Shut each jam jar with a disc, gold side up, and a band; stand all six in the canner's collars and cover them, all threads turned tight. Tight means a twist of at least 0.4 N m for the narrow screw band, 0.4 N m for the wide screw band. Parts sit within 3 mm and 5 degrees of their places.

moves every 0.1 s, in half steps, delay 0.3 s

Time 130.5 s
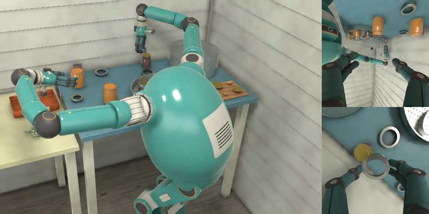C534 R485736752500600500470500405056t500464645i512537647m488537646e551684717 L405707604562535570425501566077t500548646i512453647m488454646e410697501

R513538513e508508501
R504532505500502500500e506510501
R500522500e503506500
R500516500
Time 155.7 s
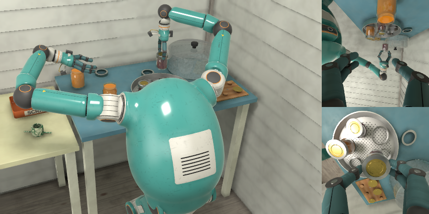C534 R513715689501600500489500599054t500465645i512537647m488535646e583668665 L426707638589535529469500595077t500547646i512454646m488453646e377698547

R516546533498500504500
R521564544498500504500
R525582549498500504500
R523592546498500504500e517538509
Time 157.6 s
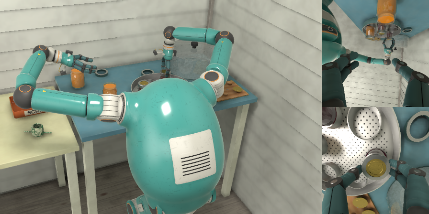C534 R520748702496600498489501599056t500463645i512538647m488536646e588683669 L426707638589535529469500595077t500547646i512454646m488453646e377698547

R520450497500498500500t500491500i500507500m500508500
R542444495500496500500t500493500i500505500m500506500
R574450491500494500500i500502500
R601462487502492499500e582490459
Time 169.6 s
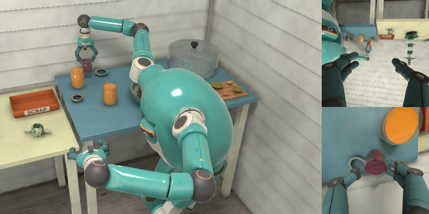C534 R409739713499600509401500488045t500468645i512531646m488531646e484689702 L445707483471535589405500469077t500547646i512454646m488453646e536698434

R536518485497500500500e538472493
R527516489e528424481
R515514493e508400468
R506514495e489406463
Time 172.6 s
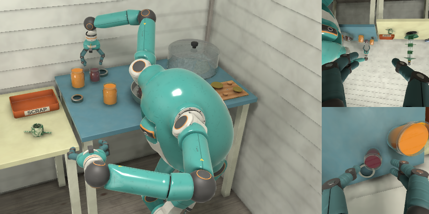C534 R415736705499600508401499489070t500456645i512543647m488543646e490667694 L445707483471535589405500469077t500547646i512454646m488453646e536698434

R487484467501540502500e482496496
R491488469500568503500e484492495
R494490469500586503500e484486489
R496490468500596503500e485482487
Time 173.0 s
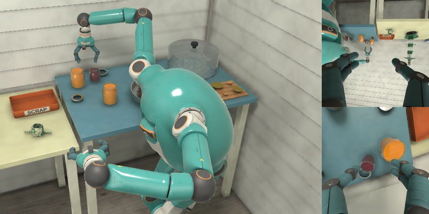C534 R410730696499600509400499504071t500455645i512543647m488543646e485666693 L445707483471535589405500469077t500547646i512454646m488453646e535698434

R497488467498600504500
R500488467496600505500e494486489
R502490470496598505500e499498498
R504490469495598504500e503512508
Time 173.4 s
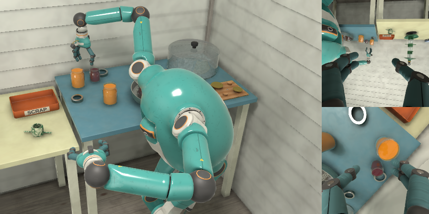C534 R409727689502600508426496567071t500455645i512543647m488544646e482662690 L445707483471535589405500469077t500547646i512454646m488453646e535698434

R506488468494600505500e508510507
R508490468494594505500e512510509
R511490471495572504500e511516514
R509492475497548502500e507512509
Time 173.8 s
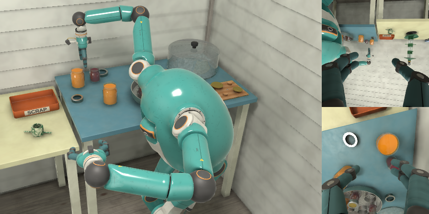C534 R410725681502600503492497600071t500455645i512543647m488544646e482663691 L445707483471535589405500469077t500547646i512454646m488453646e535698434

R505496486498526501500e504504502
hold
hold
R500500500
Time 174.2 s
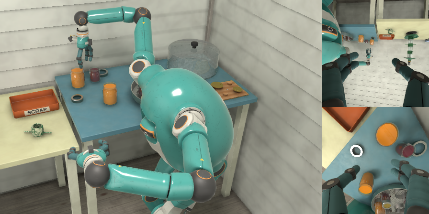C534 R411723676500600500531500595071t500455645i512543647m488544646e484665692 L445707483471535589405500469077t500547646i512454646m488453646e536698434

hold
B500500497
B500501491
B500503484
B500504477
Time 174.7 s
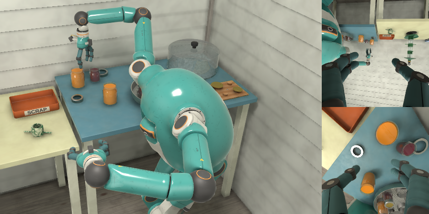C534 R412723676500600500532500595071t500455645i512543647m488544646e485665692 L445707483472535589405500470077t500547646i512454646m488453646e535698434

B500504470
B500505464
B500506458
B501506453
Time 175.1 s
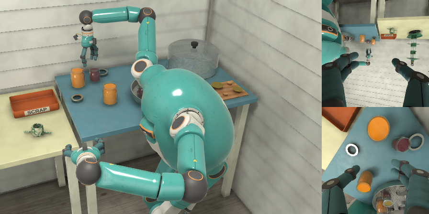C534 R419723683500600500538500592071t500455645i512543647m488544646e493665694 L439707488478534591403500476077t500547646i512454646m488453646e526698433

B501507447
B500508442
B500509437
B501509433
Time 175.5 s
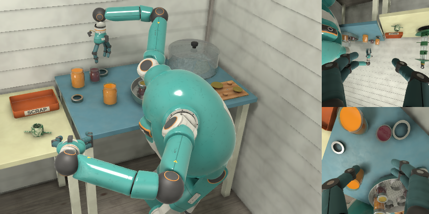C534 R436723695500600500551500586071t500455645i512543647m488544646e511665695 L428707499491535593400500490077t500547646i512454646m488453646e506698432

B501510429
B501510427
B500511424
B500511421
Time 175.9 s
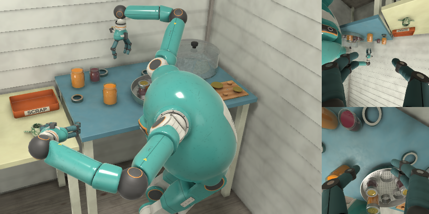C534 R463723708500600500568500574071t500455645i512543647m488544646e537665693 L415707518510535593401500511077t500547646i512454646m488453646e478698437

B501511419
B501511418
B501512417
B501512417
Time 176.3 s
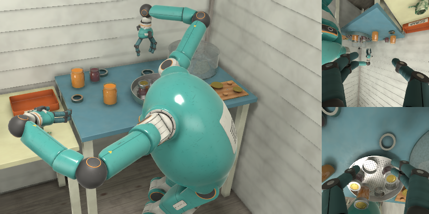C534 R499723716500600500583500555071t500455645i512543647m488544646e566665684 L406707543533535588406500535077t500547646i512454646m488453646e447698449

B501511417
B501511418
B501511420
B501511422
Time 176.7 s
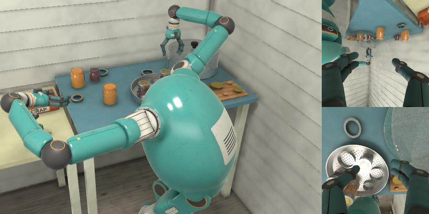C534 R536723715500600500595500532071t500455645i512543647m488544646e593665666 L402707571554535577418500557077t500547646i512454646m488453646e419698470

B501511424
B500510427
B500509431
B501509435
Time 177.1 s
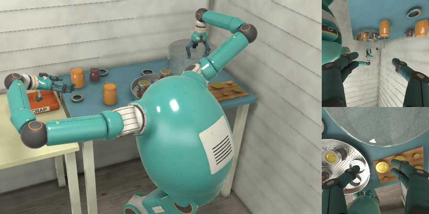C534 R570723705500600500600500508071t500455645i512543647m488544646e614665644 L406707598571535562434500575077t500547646i512454646m488453646e397698495

B501509440
B500508444
B500507450
B500506455
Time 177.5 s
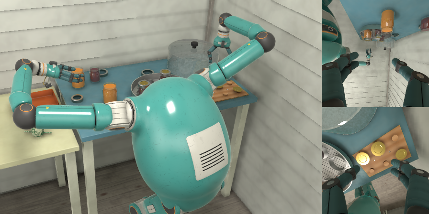C534 R596724691500600500599500488071t500455645i512543647m488544646e627665622 L414707619582535546451500587077t500547646i512454646m488453646e384698520

B500505461
B500504467
B500504474
B500503480
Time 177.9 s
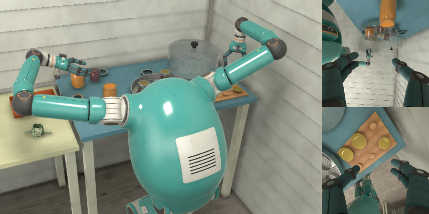C534 R613723677500600500597500474071t500455645i512543647m488544646e633665605 L422707632587535534464500593077t500547646i512454646m488453646e379698539

B500502487
B500501493
hold
hold
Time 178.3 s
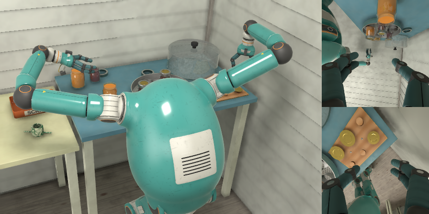C534 R619723671500600500595500468071t500455645i512543647m488544646e635665598 L426707638589535528470500595077t500547646i512454646m488453646e377698547

R500502500t500501500i500499500m500499500
R501512507t500503500i500498500m500498500
R501526514t500510499i500493499m500492500
R502542522t500503500i500498500m500497500
R502554526t500510500i500492500m500491500
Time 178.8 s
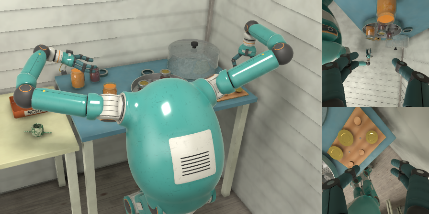C534 R620724670500600500595500468070t500456645i512543647m488543646e635665598 L426707638590535528470500595077t500547646i512454646m488453646e377698548

R503566533t500497501i500501501m500501501
R504574538
R504570535i500503500m500504500
R502556529
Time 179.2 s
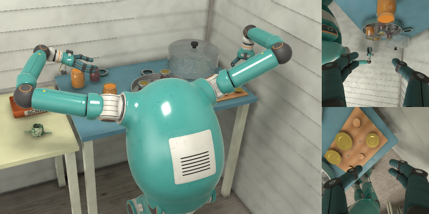C534 R620734676500600499595500468056t500464645i512537647m488537646e636667605 L426707638590535528470500595077t500547646i512454646m488453646e377698548

R503540520502500499500
R501528514
R501514507
hold
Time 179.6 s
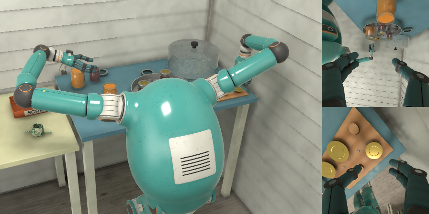C534 R621748683500600499595500468063t500459646i512540647m488540647e636670613 L426707638590535528470500595077t500547646i512454646m488453646e377698548

hold
hold
R500500500
hold
R502500499
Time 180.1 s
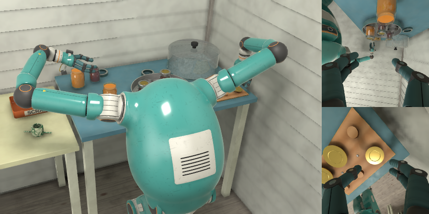C534 R621751684500600500595500468064t500459646i512540647m488540646e636671614 L426707638590535528470500595077t500547646i512454646m488453646e377698548

hold
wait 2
R502512509
R503524518
R502534519
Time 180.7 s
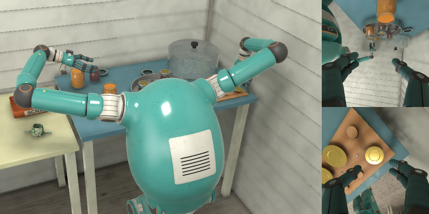C534 R622751684500600500595500468064t500459646i512540647m488540646e636671614 L426707638590535528470500595077t500547646i512454646m488453646e377698548

R501538514
R501532507
R500522500
R500514500
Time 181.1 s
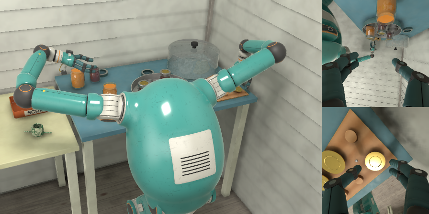C534 R622758687500600500595500468064t500459646i512540647m488540646e636674619 L426707638590535528470500595077t500547646i512454646m488453646e377698548

R500512500
hold
hold
hold
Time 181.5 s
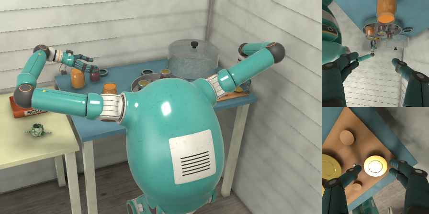C534 R622762687500600500595500468064t500459646i512540647m488540646e636674620 L426707638590535528470500595077t500547646i512454646m488453646e377698548

Rt500505500i500495500m500495500
hold
Rt500505500i500495500m500495500
Rt500505500i500495500m500495500
Rt500502500i500498500m500499500
Rt500502500i500498500m500499500
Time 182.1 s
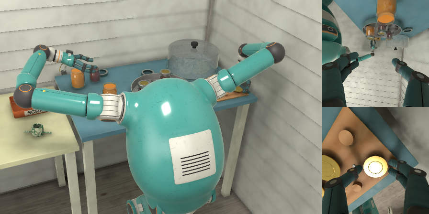C534 R622762687500600500595500468055t500463646i512536647m488536646e636674620 L426707638590535528470500595077t500547646i512454646m488453646e377698548

Rt500502500m500499500
hold
Ri500498500
Rm500498500
hold
Rt500502499
Rm500499500
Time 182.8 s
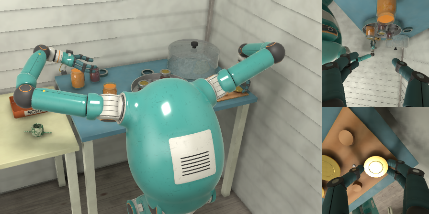C534 R622762687500600500595500468051t500466646i512534647m488534647e636674620 L426707638590535528470500595077t500547646i512454646m488453646e377698548

R500490500500496500500
R499472498500490500500
R488454504500468500500e504502489
R470438513500434500500
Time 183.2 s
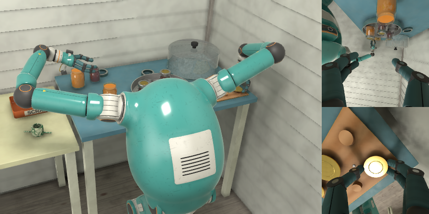C534 R622762687500600500595500468050t500466645i512534647m488533647e636674620 L426707638590535528470500595077t500547646i512454646m488453646e377698548

R444434526500410500500
R420440537500398500500
R402446543500394500500
R396448545502394499500
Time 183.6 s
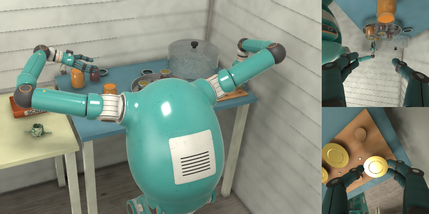C534 R617750689500600500600500504050t500466645i512534647m488533647e636675620 L426707638590535528470500595077t500547646i512454646m488453646e377698548

R394450546500394500500
R394450546500394500500
R396452545501394502500e443532587
R396452545500394500500
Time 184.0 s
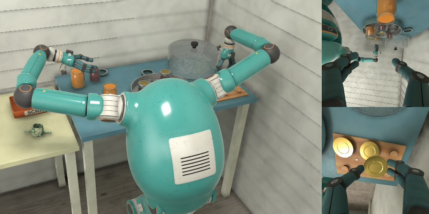C534 R596738699500600500567500574050t500466645i512534647m488533647e631684637 L426707638590535528470500595077t500547646i512454646m488453646e377698548

R403456542502394499500
R417468536502394499500
R436480529500410500500
R458500517500434500500
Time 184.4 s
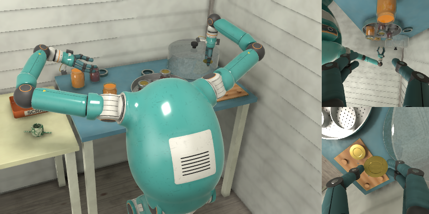C534 R573728709500600499492501600050t500466645i512534647m488533647e616690656 L426707638590535528470500595077t500547646i512454646m488453646e377698548

R477508510501460502500
R492506503501484502500
R498502501
hold
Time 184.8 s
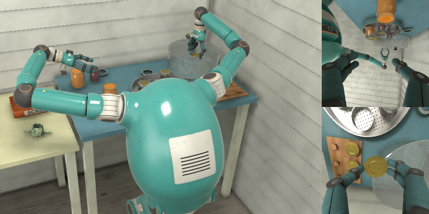C534 R561725715500600499437501578050t500466645i512534647m488533647e607692663 L426707638590535528470500595077t500547646i512454646m488453646e377698548

hold
B500500502
B501498509
B502496520
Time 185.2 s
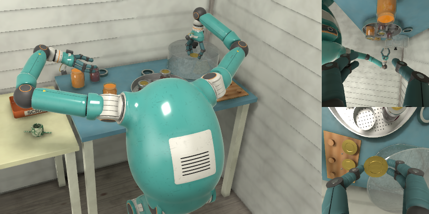C534 R560726715499600500434500575050t500466645i512534647m488533647e607692663 L426707638590535528470500595077t500547646i512454646m488453646e377698548

B503493530
B503491540
B504490549
B505488557
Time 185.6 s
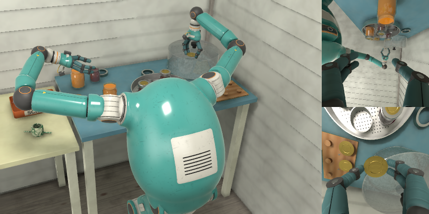C534 R552726719499600500430500572050t500466645i512534647m488533647e602692669 L423707634588534533465500594077t500547646i512454646m488453646e379698541

B506487564
B506486569
B507485573
B507484576
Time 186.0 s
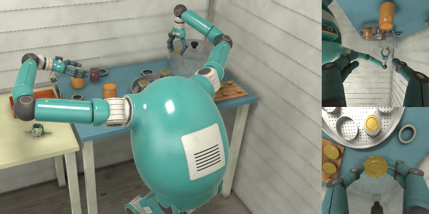C534 R527726726500600500419500559050t500466645i512534647m488533647e584692685 L414707620581534548449500586077t500547646i512454646m488453646e386698521

B507484578
B507484578
B507484577
B507485574
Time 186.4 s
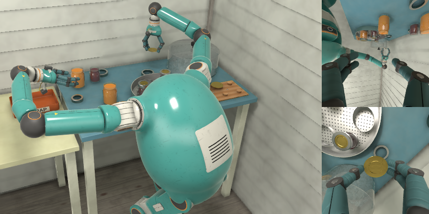C534 R492726728500600499408500539050t500466645i512534647m488533647e557692702 L406707600568534565431500572077t500547646i512454646m488453646e402698497

B507486570
B506487564
B505488558
B504489550
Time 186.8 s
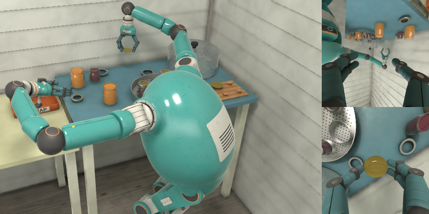C534 R457726723500600499401500517050t500466645i512534647m488533647e526692712 L402707578551534579416500554077t500547646i512454646m488453646e422698477

B503491541
B503493531
B502496522
R500500500 B501498512
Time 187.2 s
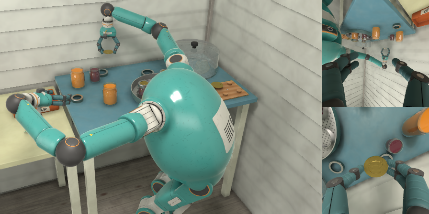C534 R434726714500600499400500501050t500466645i512534647m488533647e504692715 L403707563538535586409500540077t500547646i512454646m488453646e439698466

hold
hold
hold
hold
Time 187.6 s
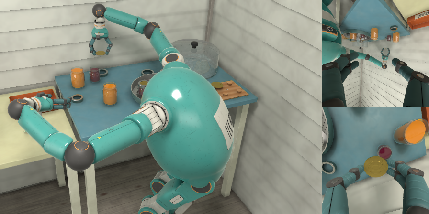C534 R428726711500600499400500496050t500466645i512534647m488533647e498692715 L404707558534534587407500537077t500547646i512454646m488453646e443698463

hold
R490514497
R479532496
R465552491
R459566489
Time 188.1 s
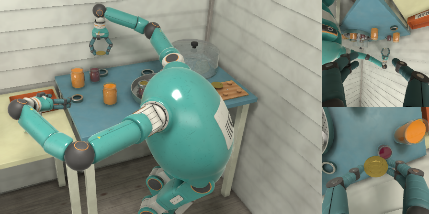C534 R428726711500600499400500497050t500466645i512534647m488533647e498693715 L404707559535535587407500537077t500547646i512454646m488453646e443698464

R463570491
R475564494
R489548499
R497532500
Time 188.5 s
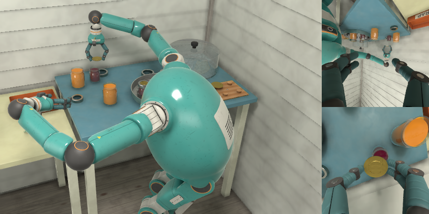C534 R421738709500600499400500497050t500466645i512534647m488533647e492699713 L404707559535535587407500537077t500547646i512454646m488453646e443698464

R500520500
R500514500
hold
hold
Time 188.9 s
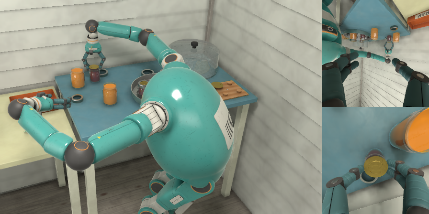C534 R418748709500600499400500497050t500466645i512534647m488533647e492702713 L404707559535535587407500537077t500547646i512454646m488453646e443698464

Ri500498499
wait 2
R500500500t500501500i500499500
R500498500t500499500i500501501m500501500
Rt500498500i500503501m500503500
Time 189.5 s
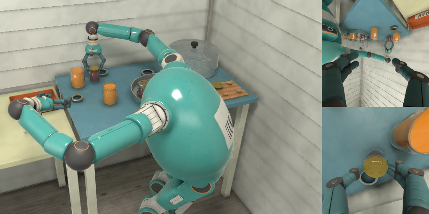C534 R418749709500600499400500497051t500466645i512534647m488533647e492702713 L404707559535535587407500537077t500547646i512454646m488453646e443698464

R500494500t500496500i500504500m500504500
R500480500t500495500i500505500m500505500
R500462497502494499500t500490500i500510500m500510500
R497442482502474499500i500508500
R488432461500450500500e479470486
R478450426500430500500e466478479
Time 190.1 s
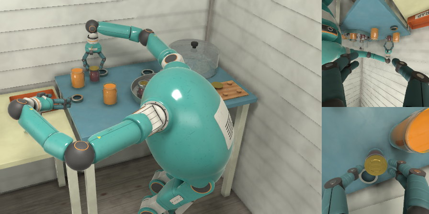C534 R418744709500600500400500495063t500460645i512540647m488539647e491701713 L404707559535535587407500537077t500547646i512454646m488453646e443698464

R470476392500416500500e455484471
R463502377500412500500e447492465
R465526376502412499500e441508460
R465542380502410499500e441520457
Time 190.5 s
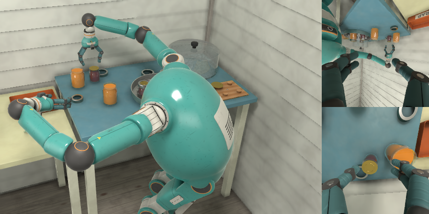C534 R414734693500600500415500448073t500454645i512545647m488545647e484696708 L404707559535535587407500537077t500547646i512454646m488453646e443698464

R467550389500410500500e446526456
R474558414498412501500e456530463
R482562441500416500500e473532475
R490554467500434500500e483526485
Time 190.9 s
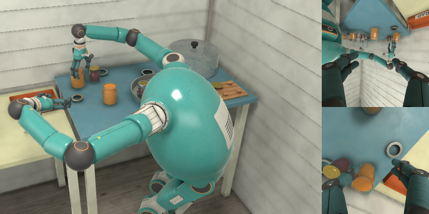C534 R406742667500600501467501406073t500454645i512545647m488545647e471699699 L404707559535535587407500537077t500547646i512454646m488453646e443698464

R496540485498454501500
R499522496498476501500
R500508500500492500500
hold
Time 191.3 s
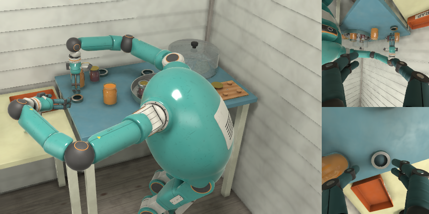C534 R403753658500600500518500402073t500454645i512545647m488545647e467705695 L404707559535535587407500537077t500547646i512454646m488453646e443698464

hold
R498510491
R498524484
R497536482
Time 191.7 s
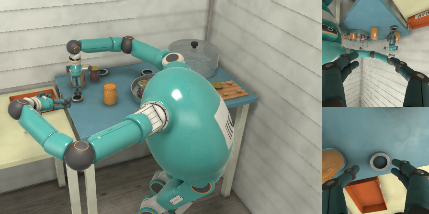C534 R403754658500600500521500402073t500454645i512545647m488545647e467705695 L404707559535535587407500537077t500547646i512454646m488453646e443698464

R496538488
R498534494
R500526497
R500516500
